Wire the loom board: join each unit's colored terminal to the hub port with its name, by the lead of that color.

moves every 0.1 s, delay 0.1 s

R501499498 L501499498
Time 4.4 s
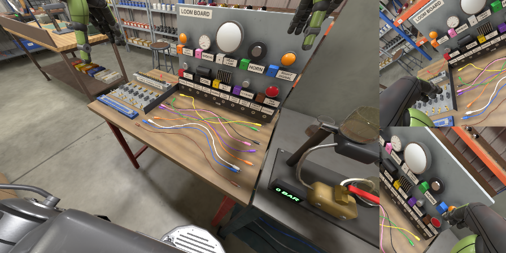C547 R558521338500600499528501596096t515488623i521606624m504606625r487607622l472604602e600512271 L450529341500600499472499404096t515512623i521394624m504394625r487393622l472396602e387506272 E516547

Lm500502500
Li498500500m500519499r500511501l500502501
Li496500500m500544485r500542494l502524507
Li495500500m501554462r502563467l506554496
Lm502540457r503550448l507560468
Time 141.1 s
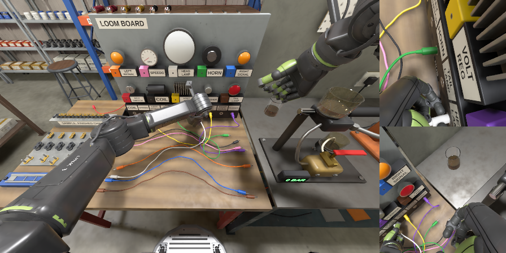C547 R547554335432569523571556543011t518528606i517565607m506544574r490540566l479539560e620540277 L512622384550559564577436500008t514470605i518437609m506455563r490457556l478458551e446577312 E500547

Lt502501501i499497499m500502508r500502507l501502506
Lt502499501m500501507
L499499499i500501500m500499505r500501504l500500503
Lr500500503l500500502
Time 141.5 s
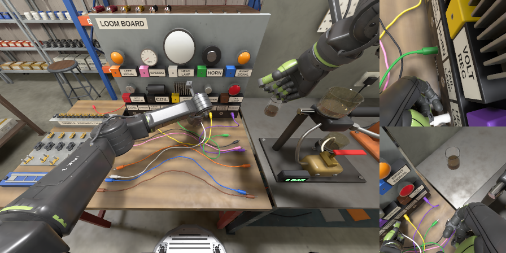C547 R547554335432569523571555543011t518528606i517565607m506544574r490540566l479539560e620540278 L512621384550559564577436499010t517471606i517434608m506457572r490460563l479460557e445577313 E500547

R499499500 L499499498t500507500i499494500m500499502r500500503l500500502
R503496503499499501500 L498497492t498516505i497483506r500500504
R507493506498498503500 L496493484t497518512i498481513
R511490510497496506500 L494487477t497516514
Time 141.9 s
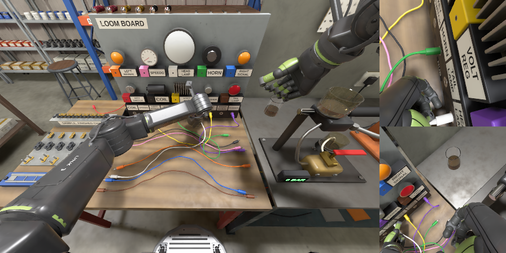C547 R549553337430568521569558543011t518528606i517565607m506544574r490540566l479539560e620540277 L512620380550559564577436499032t515485612i515419616m506456574r490460567l478460559e443577312 E500547

R514489513496495508500 L492480472t499509509i500495506r500499499
R515488514495495508500 L490474470498497501500t498504503i500497502
R514489513495495507500 L489473471496494502500t499500500r500500499e493485504
R511491510496496506500 L490474474493490503500t501500500e500476506
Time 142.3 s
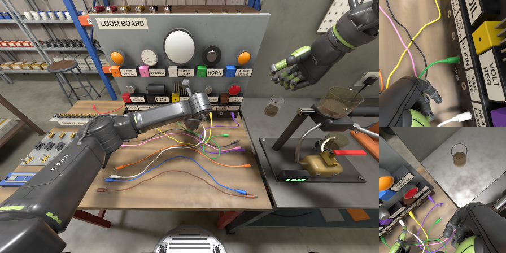C547 R555548343421561511558568544011t518528606i517565607m506544574r490540566l479539560e621541277 L508611368546561564577437504044t513494621i515412622m506456574r490460566l478460559e437574313 E500547

R507493507498497504500 L490477478490487504500t502501500e506469507
R503496503 L489479480489486504500e510466507
R500498500 L487480480489485504500e508466505
L484481478489485505500e505466503
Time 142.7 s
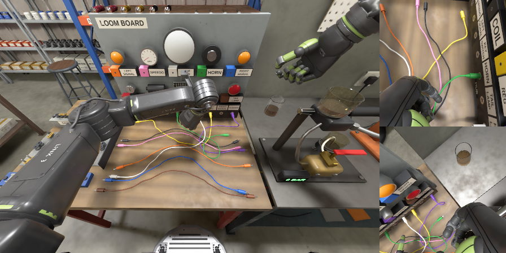C547 R557546345419558507555571544011t518528606i517565607m506544574r490540566l479539560e620541278 L502602360530573562577444529045t515494621i515412622m506456574r490460566l478460559e439560316 E500547

L482481477489485505500e502469502
Re500500500 L479483477489485505500e500472500
L477485477489484505500e495472498
L475488475489484505500e492473497
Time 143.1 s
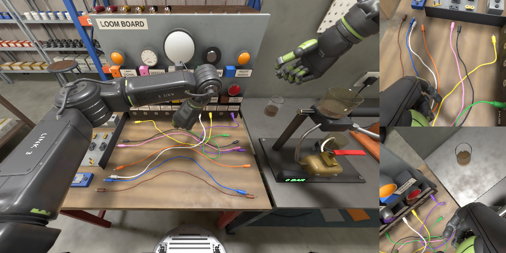C547 R557546345419558507555571544011t518528606i517565608m506544574r490540566l479539560e620541278 L493596350510583555572456554045t515494621i515412622m506456574r490460566l478460559e438547316 E500547

L472488474489485504500e488473496
L469490473489485504500e484472494
L467494472488485505500e483472492
L466496472488485505500e484470490
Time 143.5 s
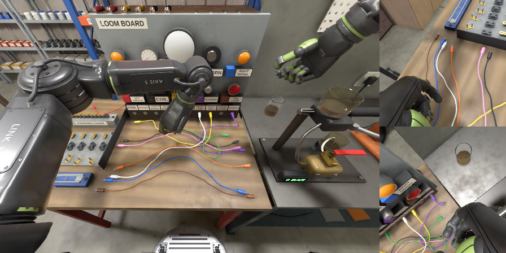C547 R557546345419558507555571544011t518528606i517565607m506544574r490540566l479539560e621541277 L480593338494591541560470574045t515494621i515412622m506456574r490460566l478460559e431536313 E500547

L465498471489484504500e482470488
L463501471489484504500e478481489
L461503471489485504500e474495491
L460506470489485505500
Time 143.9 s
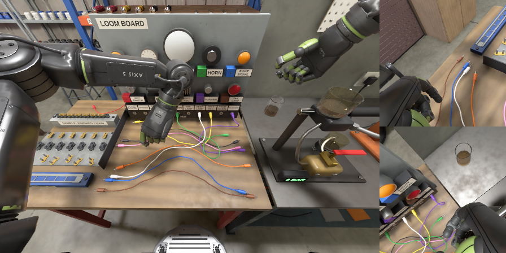C547 R557546345419558507555571544011t518528606i517565607m506544574r490540566l479539560e620541278 L464593326480595524543487589045t515494621i515412622m506456574r490460566l478460559e421527309 E500547

L460507471489485505500
L461509472489485505500
L462512472489484505500
L463515473489484505500
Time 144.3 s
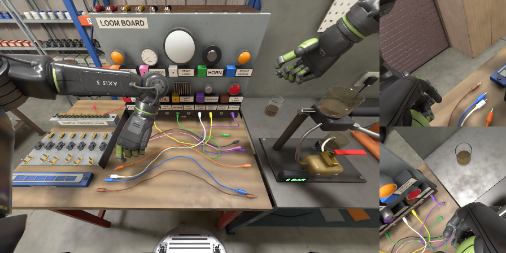C547 R557546345419558507555571544011t518528606i517565607m506544574r490540566l479539560e621541278 L447598312470595502521504598045t515494621i515412622m506456574r490460566l478460559e408531304 E500547

L465517475490486504500
L466519475492489503500
L466522474494491503500e475513485
L469526476497495502500e476512484
